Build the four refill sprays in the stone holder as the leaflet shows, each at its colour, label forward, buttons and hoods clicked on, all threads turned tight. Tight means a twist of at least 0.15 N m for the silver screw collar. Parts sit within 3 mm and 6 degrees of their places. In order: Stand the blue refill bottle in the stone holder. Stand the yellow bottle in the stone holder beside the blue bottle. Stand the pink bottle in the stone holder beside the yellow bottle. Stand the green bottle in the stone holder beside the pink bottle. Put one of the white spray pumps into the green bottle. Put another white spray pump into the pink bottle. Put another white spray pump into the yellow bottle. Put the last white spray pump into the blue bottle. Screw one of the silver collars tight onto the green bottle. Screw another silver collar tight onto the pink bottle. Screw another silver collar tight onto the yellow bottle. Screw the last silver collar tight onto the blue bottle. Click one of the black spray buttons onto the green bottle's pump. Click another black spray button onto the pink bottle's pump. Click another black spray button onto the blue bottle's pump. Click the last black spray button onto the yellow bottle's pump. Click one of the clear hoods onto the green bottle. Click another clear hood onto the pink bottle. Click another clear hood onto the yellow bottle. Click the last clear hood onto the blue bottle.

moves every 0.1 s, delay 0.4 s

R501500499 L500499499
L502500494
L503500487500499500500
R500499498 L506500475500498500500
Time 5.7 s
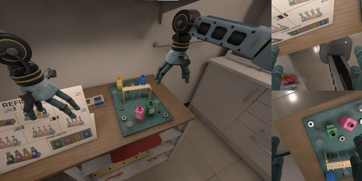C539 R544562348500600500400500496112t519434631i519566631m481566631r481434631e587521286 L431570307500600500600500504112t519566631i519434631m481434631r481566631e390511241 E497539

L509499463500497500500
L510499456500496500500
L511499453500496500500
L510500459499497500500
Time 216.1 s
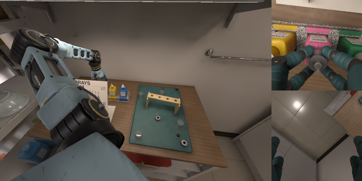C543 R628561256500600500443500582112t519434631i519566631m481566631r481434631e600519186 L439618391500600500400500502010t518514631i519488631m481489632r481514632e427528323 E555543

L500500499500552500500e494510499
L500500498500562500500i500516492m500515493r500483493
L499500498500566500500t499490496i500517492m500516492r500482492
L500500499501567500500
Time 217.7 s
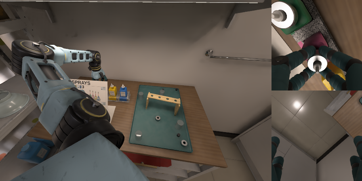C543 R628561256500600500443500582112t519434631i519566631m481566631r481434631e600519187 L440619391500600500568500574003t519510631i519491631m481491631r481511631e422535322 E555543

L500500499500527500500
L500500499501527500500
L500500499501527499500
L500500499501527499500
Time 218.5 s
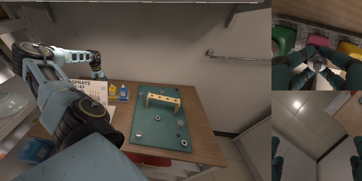C543 R628561256500600500443500582112t519434631i519566631m481566631r481434631e600519187 L440619391500600500600500509003t519510631i519491631m481491631r481511631e422536322 E555543

L500500499501527500500
L500500499500527500500
L500500499500527500500
L500499499500528500500
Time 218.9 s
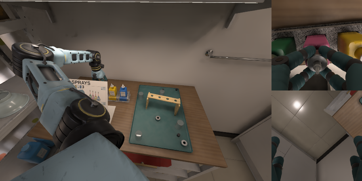C543 R628561257500600500443500582112t519434631i519566631m481566631r481434631e600519187 L440619391500600500597500476003t519510630i519491631m481491631r481511631e422537321 E555543

L500499498500525500500
L500499498500519500500
L500499498500499500500
hold
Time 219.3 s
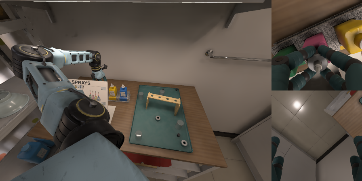C543 R628561256500600500443500582112t519434631i519566631m481566631r481434631e600519187 L440619391500600500584500446002t520509630i519491631m481494630r481511631e421538321 E555543

hold
L500499499
hold
hold
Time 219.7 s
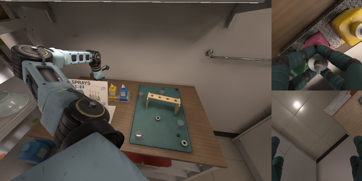C543 R628561256500600500443500582112t519434631i519566631m481566631r481434631e600519186 L439619391500600500572500430000t521507630i519491631m481495629r481511631e421538321 E555543

L500499499500503500500
L500499499500506500500
L500499498500509500500
L500499498500510500500
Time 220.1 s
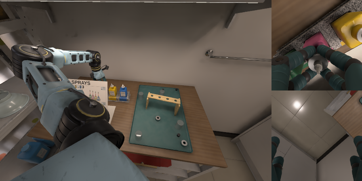C543 R628561256500600500443500582112t519434631i519566631m481566631r481434631e600519186 L439619391500600500576500435001t521508630i519491631m481495629r481510631e421538321 E555543

L500499498500511500500
L500499499500498500500
hold
hold
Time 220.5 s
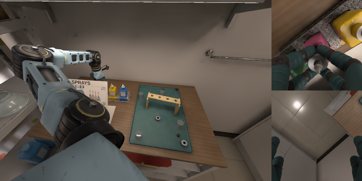C543 R628561256500600500443500582112t519434631i519566631m481566631r481434631e600519186 L439619391500600499572500431000t521507630i519491631m481495629r481510631e421538321 E555543

hold
hold
L500499498
Le496510498
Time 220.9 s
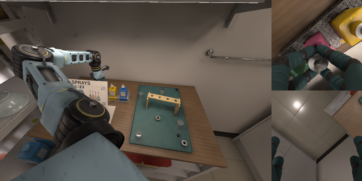C543 R628561256500600500443500582112t519434631i519566631m481566631r481434631e600519186 L439620391500600499571500429000t521507629i519490631m481496629r481510631e421538321 E555543

Le493517496
Le492523496
Le494523498
Le495523498
Le495524497
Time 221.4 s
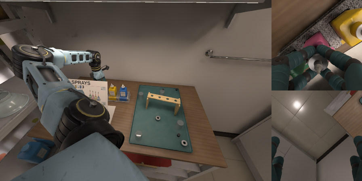C543 R628561256500600500443500582112t519434631i519566631m481566631r481434631e600519186 L439619391500600499572500430000t521507629i519490631m481496629r481510631e421538321 E555543

Le496523498
Re500500502 Le498524497
Le499525497
hold
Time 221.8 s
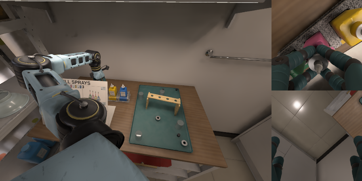C543 R628561256500600500443500582112t519434631i519566631m481566631r481434631e600519186 L439619391500600500572500430000t521507629i519491631m481496629r481510631e418546319 E555543

Le501512500
hold
hold
hold
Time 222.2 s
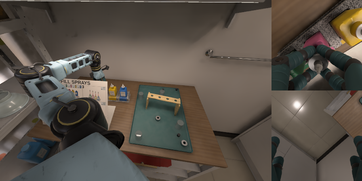C543 R628561256500600500443500582112t519434631i519566631m481566631r481434631e600519186 L439619391500600500572500430000t521507629i519491631m481496629r481510631e417554318 E555543

hold
Lt498494497m500510495
Lt498499499i500509495m500503498r500492496
Lt498508501i500497499m500491501r500503499
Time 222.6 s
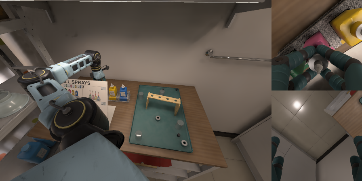C543 R628561256500600500443500582112t519434631i519566631m481566631r481434631e600519186 L439619391500600500572500430000t521507629i519491631m481496629r481510631e417557318 E555543

Lt498513502i500490500m500485502r500510500
Lt498514502i500489500m500483502r500510500
Lt498513502i500490500m500484502r500509500
Lt498511501i500496500m500494500r500505500
Lm500499500r500503500
L500497499t500499500r500499500
L499488498t500496500
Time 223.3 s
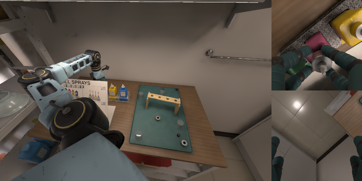C543 R628561256500600500443500582112t519434631i519566631m481566631r481434631e600519186 L439619391500600500572500430017t520516630i519482631m481483631r481519631e417557318 E555543

L499476498m500501500
L500461498
L501449498r500499500e502498503
L505441497500497500500
